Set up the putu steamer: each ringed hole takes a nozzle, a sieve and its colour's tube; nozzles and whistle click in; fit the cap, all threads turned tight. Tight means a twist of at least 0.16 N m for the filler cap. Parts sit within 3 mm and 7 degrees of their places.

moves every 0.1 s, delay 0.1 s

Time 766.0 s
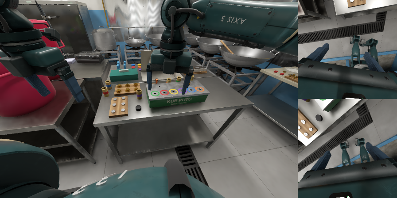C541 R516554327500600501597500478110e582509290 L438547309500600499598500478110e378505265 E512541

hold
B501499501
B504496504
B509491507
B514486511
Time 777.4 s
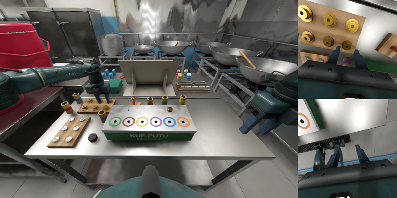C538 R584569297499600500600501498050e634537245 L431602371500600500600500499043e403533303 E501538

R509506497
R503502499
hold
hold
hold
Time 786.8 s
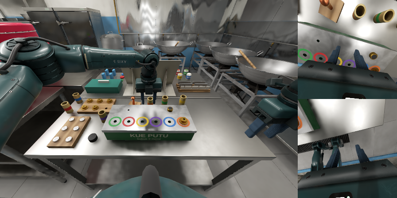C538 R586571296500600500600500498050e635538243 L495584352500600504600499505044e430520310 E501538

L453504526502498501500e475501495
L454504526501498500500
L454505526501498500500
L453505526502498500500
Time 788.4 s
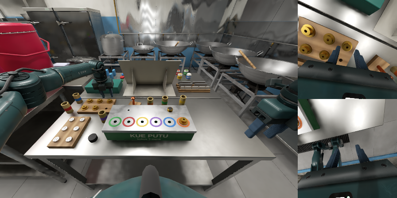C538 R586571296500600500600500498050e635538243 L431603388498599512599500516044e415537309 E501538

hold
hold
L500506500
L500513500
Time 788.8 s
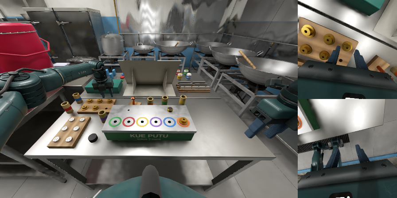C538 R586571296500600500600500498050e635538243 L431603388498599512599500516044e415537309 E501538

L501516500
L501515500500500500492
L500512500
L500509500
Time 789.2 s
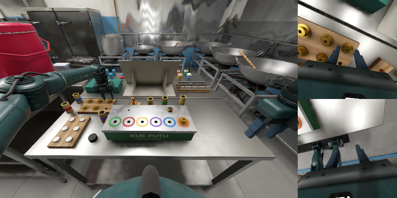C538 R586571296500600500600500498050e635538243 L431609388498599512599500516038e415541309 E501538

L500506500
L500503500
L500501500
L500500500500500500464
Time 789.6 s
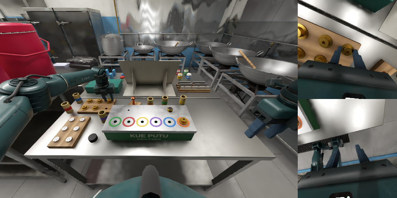C538 R586571296500600500600500498050e635538243 L431611388498599512599500516036e415541310 E501538

hold
hold
hold
L500498500
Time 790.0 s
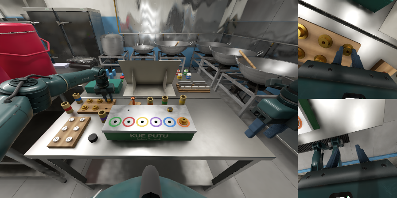C538 R586571296500600500600500498050e635538243 L431611388498599512599500516026e415541310 E501538

L500490500
L501478499
L507466495500501500500e495476497
L514459490500502500500e493471495
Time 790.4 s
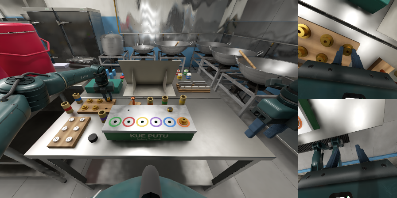C538 R586571296500600500600500498050e635538243 L432605387498599512599500516025e414536309 E501538

L524462483500502500500e491475494
L534470477500502500500e492478493
L541477474500502500500
L545481472499502500500
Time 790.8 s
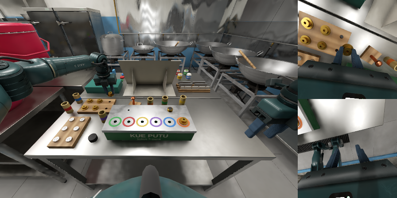C538 R586571296500600500600500498050e635538243 L442591381498599513599500513025e411527306 E501538

L546486471499502500500
L546488470500503500500
L546490470500503500500
L546491471
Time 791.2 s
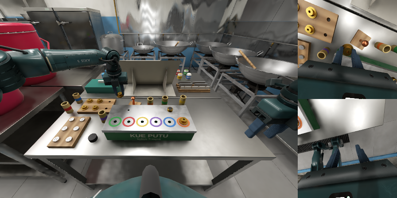C538 R586571296500600500600500498050e635538243 L461584368499599513600500510025e413521305 E501538

L547493471499502500500e519488503
L547493470500503500500e522487503
L546495470e524490504
L547495470500502499500e526491504
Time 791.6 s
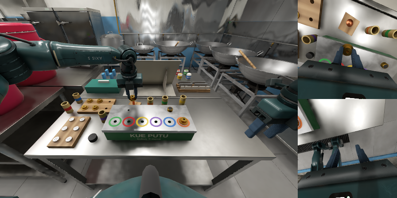C538 R586571296500600500600500498050e635538243 L482580355499599513600501506025e421516307 E501538

L547497470499502499500
L547498470499502500500
L547499471500503500500
L547502470
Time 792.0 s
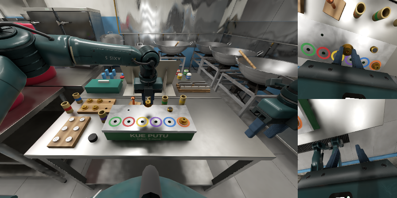C538 R586571296500600500600500498050e635538243 L502579342499599512600500504025e433512308 E501538

L543506472500502500500
L538511476500502500500
L527514483500502499500
L515515491500502499500
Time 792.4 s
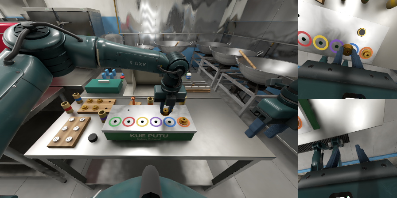C538 R586571296500600500600500498050e635538243 L522582329499599512600501500025e451514309 E501538

L505510496
L501503499
L500500500
hold
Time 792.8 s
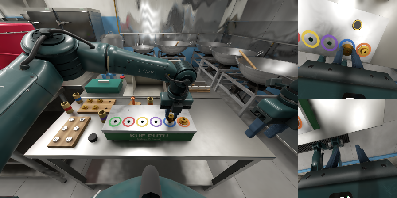C538 R586571296500600500600500498050e635538243 L525586327500599512600500499025e452515309 E501538

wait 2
L500503500
L500507501
L500509501
L499508500
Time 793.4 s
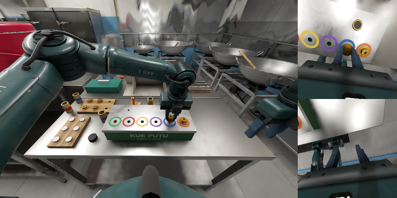C538 R586571296500600500600500498050e635538243 L525588327500599512600500499025e453516310 E501538

L499508500e502500500
L500508500
L500510500
L500512500
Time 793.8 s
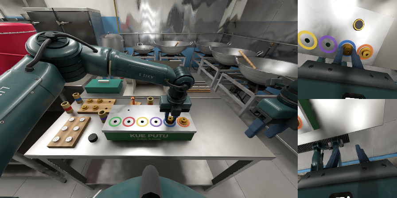C538 R586571297500600500600500498050e635538243 L525591328500599513600500499025e453517310 E501538

L500512500
L500513500
L500510500
L500508500
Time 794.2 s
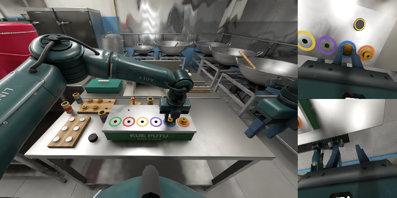C538 R586571297500600500600500498050e635538243 L525593328501599513600500499025e453517310 E501538

L500502500
L500497500
L500496500
hold
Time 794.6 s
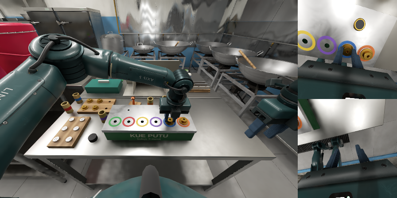C538 R586571296500600500600500498050e635538243 L525592327500599512600500499025e453517310 E501538

hold
hold
L500496500500500500519
hold
hold
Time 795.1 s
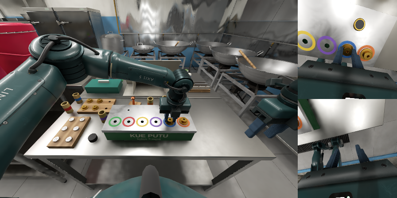C538 R586571296500600500600500498050e635538243 L525591328501599512600500499035e453517310 E501538

hold
L500499500
L500491499
L497482500
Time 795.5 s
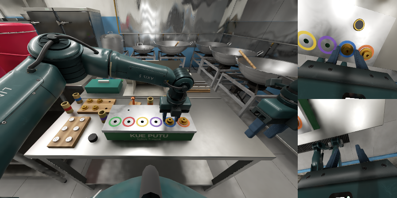C538 R586571296500600500600500498050e635538243 L525591328500599512600500499044e453516310 E501538

L482482506500499500500
L466487513499498500500
L456493517498498500500
L454498518
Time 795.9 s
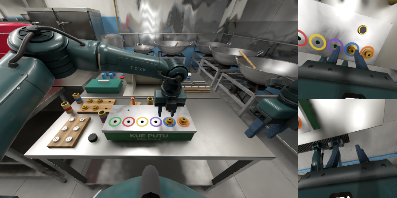C538 R586571296500600500600500498050e635538243 L517584330500599512600500500044e445514309 E501538

L453501518499498500500e461500496
L451501518498498500500e462501494
L452501518498498501500
L451502519498498501500
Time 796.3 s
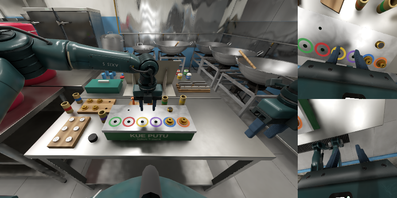C538 R586571296500600500600500498050e635538243 L497584338500600509600499503044e427514308 E501538

L452503519499498500500
L451503519499498500500
L452503518499498500500
L453503518499498500500e476505489
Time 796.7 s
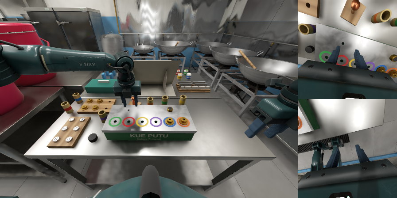C538 R586571296500600500600500498050e635538243 L475585347500600507600500506044e412517304 E501538

L452504518498498501500e479504489
L452504519498498500500e481505490
L452505519499498500500e482508491
L451505518499498500500
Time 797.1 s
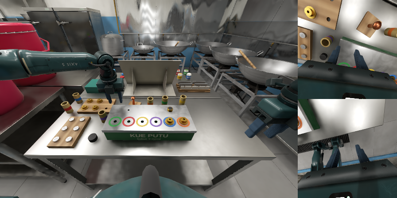C538 R586571296500600500600500498050e635538243 L452587356500600505600499509044e400521298 E501538

L452506518499498500500
L453507518499498500500
L453510518499498501500
L454513518499498501500
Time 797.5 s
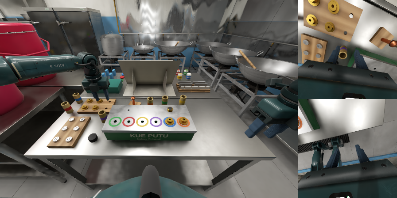C538 R586571296500600500600500498050e635538243 L431590364500600503599499512044e395526296 E501538

L460518516499497500500
L468523513499497500500
L481523508499498500500
L492520503499499500500
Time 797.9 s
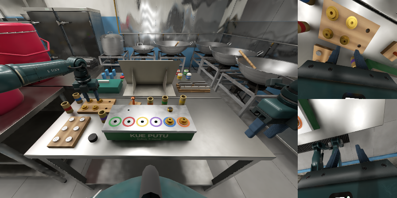C538 R586571296500600500600500498050e635538243 L416597370500600501599500515044e396531297 E501538

L498512501
hold
hold
hold
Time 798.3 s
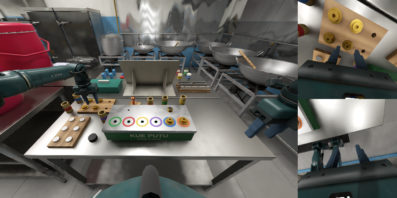C538 R586571296500600500600500498050e635538243 L413603370500600500599500516044e396534299 E501538

hold
L500506500
L500512500e502502502
L500515501
L500514501500500500492
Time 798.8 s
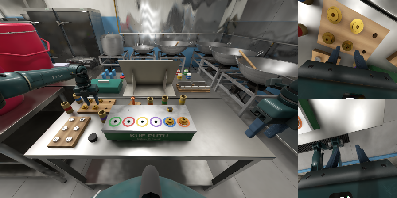C538 R586571296500600500600500498050e635538243 L413605370500600500599500516044e397534299 E501538

L500513500
L500510500
L500506500
L500503500
